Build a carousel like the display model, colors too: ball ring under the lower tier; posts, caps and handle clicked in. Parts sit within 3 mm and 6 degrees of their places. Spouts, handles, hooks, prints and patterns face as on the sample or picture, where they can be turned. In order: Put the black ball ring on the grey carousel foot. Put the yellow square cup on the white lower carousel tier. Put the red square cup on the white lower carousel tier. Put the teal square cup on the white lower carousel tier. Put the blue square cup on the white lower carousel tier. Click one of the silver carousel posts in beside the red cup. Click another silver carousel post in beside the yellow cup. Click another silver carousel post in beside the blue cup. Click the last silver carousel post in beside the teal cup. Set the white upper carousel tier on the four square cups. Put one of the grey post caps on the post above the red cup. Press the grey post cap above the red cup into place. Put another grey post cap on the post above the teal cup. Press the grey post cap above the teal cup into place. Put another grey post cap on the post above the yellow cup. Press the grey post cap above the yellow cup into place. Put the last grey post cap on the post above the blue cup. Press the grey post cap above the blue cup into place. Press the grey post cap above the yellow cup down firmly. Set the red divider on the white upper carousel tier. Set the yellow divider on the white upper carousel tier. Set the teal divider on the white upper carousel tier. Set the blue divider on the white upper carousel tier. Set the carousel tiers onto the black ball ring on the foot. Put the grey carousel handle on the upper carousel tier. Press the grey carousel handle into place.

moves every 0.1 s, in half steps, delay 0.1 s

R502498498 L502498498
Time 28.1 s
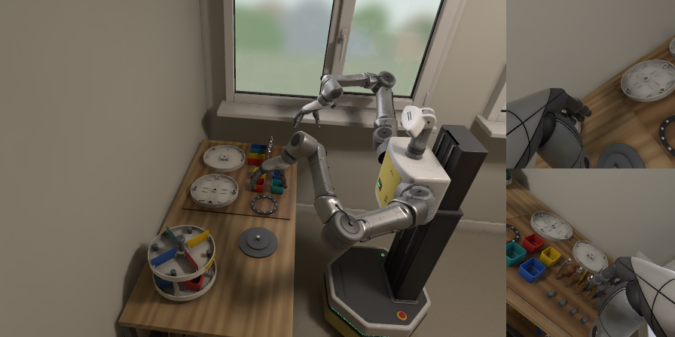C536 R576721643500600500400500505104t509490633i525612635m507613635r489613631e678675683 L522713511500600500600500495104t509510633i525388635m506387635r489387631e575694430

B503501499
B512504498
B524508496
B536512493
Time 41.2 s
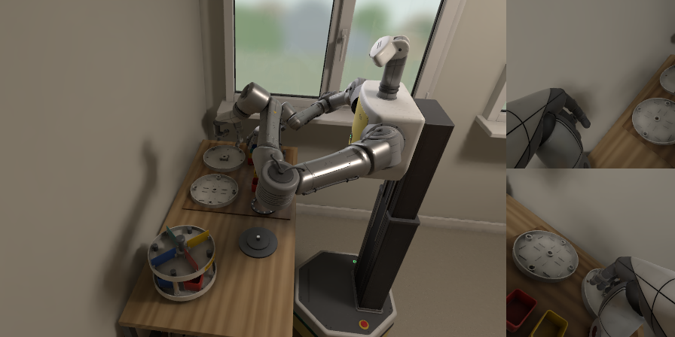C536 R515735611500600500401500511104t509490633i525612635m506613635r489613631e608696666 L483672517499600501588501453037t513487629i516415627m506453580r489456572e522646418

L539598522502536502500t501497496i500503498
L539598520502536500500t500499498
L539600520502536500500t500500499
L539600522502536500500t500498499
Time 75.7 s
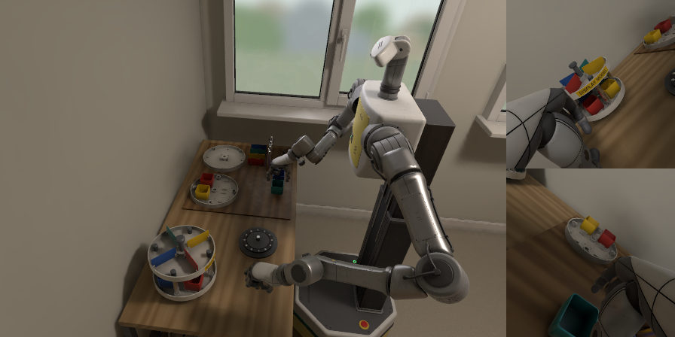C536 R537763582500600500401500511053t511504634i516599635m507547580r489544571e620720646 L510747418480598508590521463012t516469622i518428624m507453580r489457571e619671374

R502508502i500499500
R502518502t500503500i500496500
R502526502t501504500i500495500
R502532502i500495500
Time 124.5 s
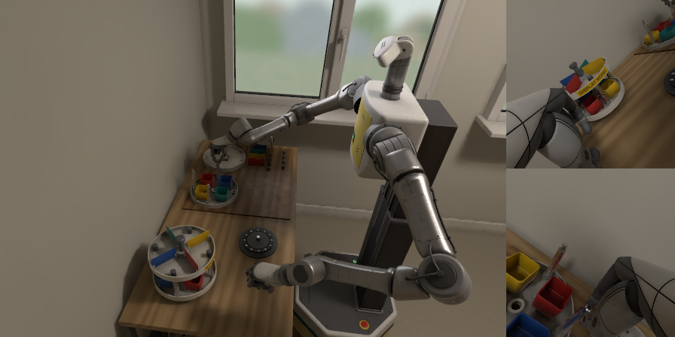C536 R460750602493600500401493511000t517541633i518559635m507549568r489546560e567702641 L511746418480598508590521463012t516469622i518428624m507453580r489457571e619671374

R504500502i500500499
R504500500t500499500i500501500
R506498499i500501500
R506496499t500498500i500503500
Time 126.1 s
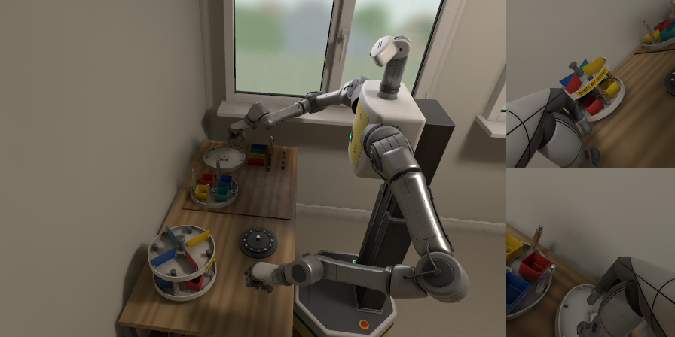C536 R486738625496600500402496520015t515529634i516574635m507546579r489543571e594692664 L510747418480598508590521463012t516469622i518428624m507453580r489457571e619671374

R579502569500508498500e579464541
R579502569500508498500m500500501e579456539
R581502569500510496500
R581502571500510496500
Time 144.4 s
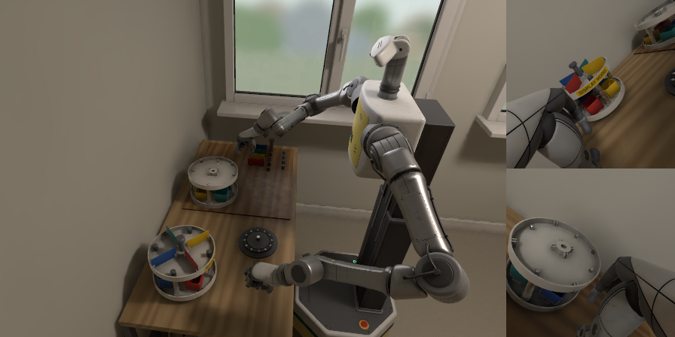C536 R500739603499600499401500513021t514525634i517576635m507547581r489543572e591696661 L510747418480598508590521463012t516469622i518428624m507453580r489457571e619671374

R588544550
R586544550502498500500
R587544552
R586542550
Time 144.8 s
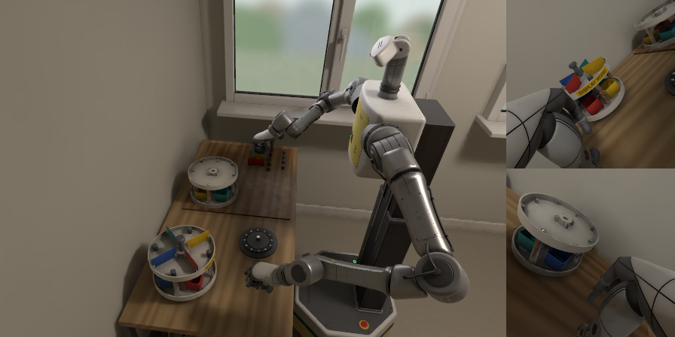C536 R518749613499600499401500512021t514525634i517576635m507547581r489543572e612693668 L510747418480598508590521463012t516469622i518428624m507453580r489457571e619671374

R586544550
R586544550
R586544550e584462514
R582542549
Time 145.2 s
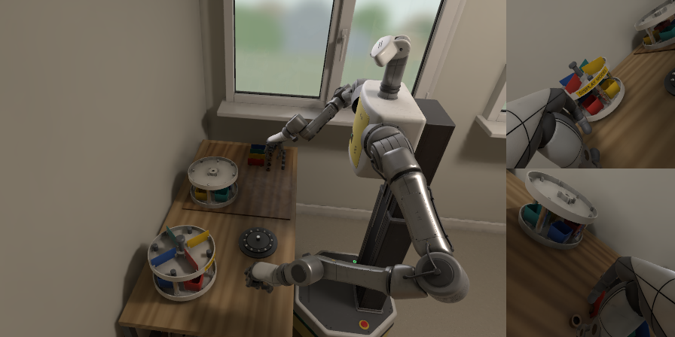C536 R537758624499600499401500512021t514525634i517576635m507547581r489543572e632686671 L511747418480598508590521463012t516469622i518428624m507453580r489457571e619671374

R569540540
R552536530
R528528515
R509520505
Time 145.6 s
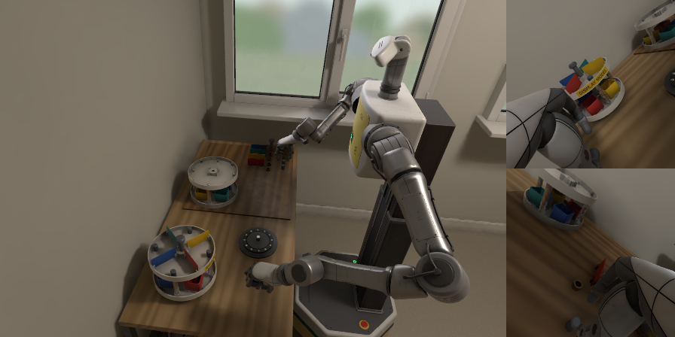C536 R548766630500600499401500511021t514525634i517576635m507547581r489543572e643683671 L511747418480598508590521463012t516469622i518428624m507453580r489457571e618671374

R500512500
R500504500
R502498500
hold
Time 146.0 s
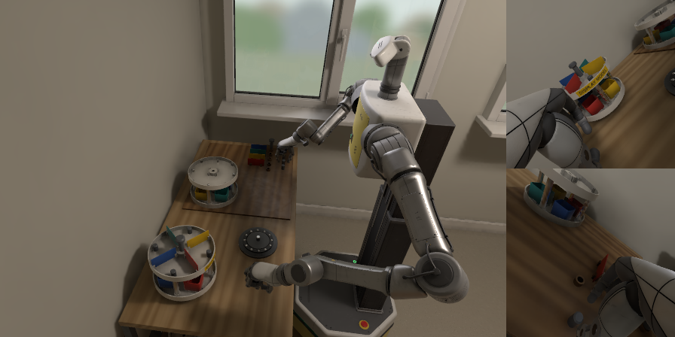C536 R548767630500600499401500512021t514525634i517576635m507547581r489543572e643685670 L510747418481598508590521463012t516469622i518428624m507453580r489457571e618671374

hold
hold
R500508500502498500500t501504500i500498500
R500518498t501506500i499497500
R500526498502498500500
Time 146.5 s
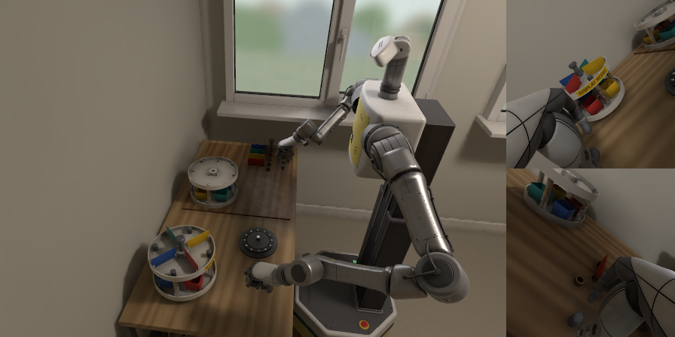C536 R547769630500600500401500511018t515527634i517575635m507547581r489543572e643686670 L510747418480598508590521463012t516469622i518428624m507453580r489457571e618671374

R502530500t501505500i500497500
R502526500t501504500i500496500
R502516502i500496500
R500506502t501504500i500496500
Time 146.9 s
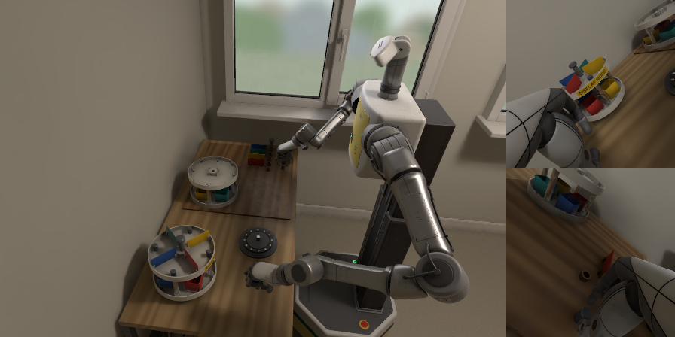C536 R547774630500600501401500510010t516533634i516571635m507547581r489543572e643690668 L510747418480598508590521463012t516469622i518428624m507453580r489457571e618671374

R502502500i500496500
Rt500504500i500496500
Rt500499500i500501500
Rt500504499i501496499m499500499r500500499
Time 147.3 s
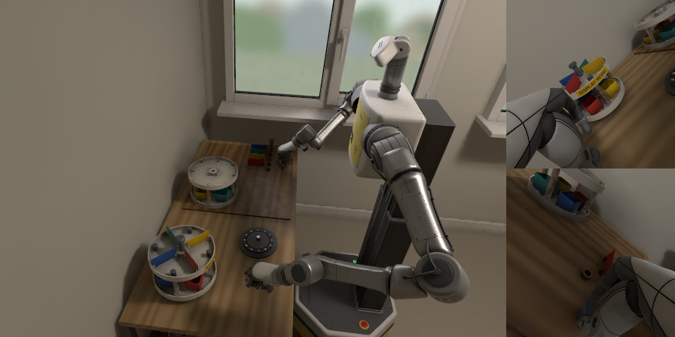C536 R547775630500600501401500510006t516536635i516568636m507547581r489543572e643690667 L510747418480598508590521463012t516469622i518428624m507453580r489457571e618671374

Rt500508497i501492497m500500496r500500497
R500496500t501511497i502489497
R500480500t501510497m500500497r500500497
R498460498t501510497m500500497r500500497
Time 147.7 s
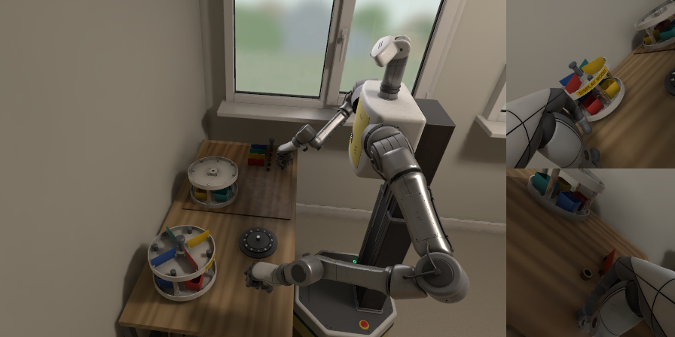C536 R547775630500600501401500510004t516537634i517567635m507548578r489543569e643690668 L510747418480598508590521463012t516469622i518428624m507453580r489457571e618671374

R477452489t501510497m500500497r500500497
R449452478t501510497m500500497r500500497e443492513
R426454468t501510497m500500497r500501497
R413454462
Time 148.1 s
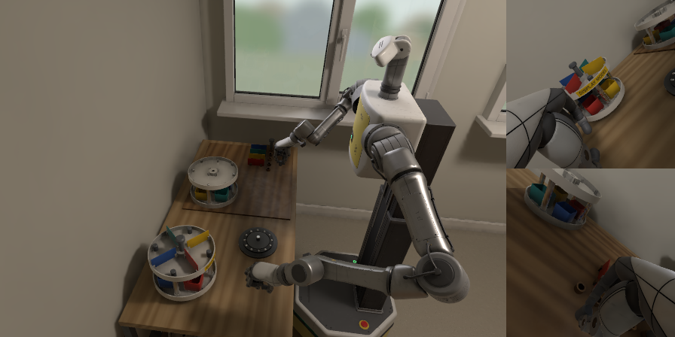C536 R540765627500600501401500510004t516537634i517567635m507548574r489543565e633688670 L511747418480598508590521463012t516469622i518428624m507453580r489457571e618671374

R411456458t501510497m500500497r500501497
R411454458
R413454460t501510497m500500497r500501497 L504498500
R411454460e403514481
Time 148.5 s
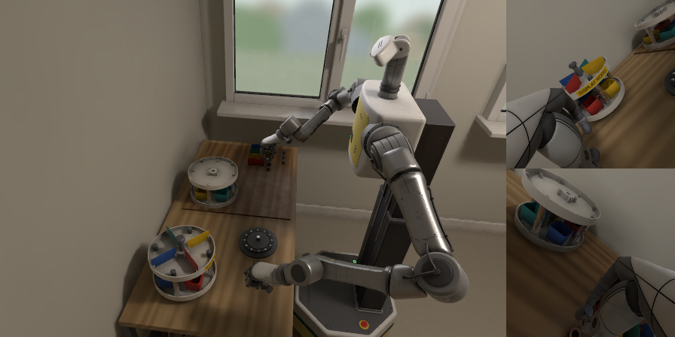C536 R520756618500600501401500510004t516537634i517567635m507548571r489545562e613693668 L510747418481598507590521463012t516469622i518428624m507453580r489457571e619671374

R411456460t501510497m500501498r500501499e401510477
R411456460
R411456460
R411456460
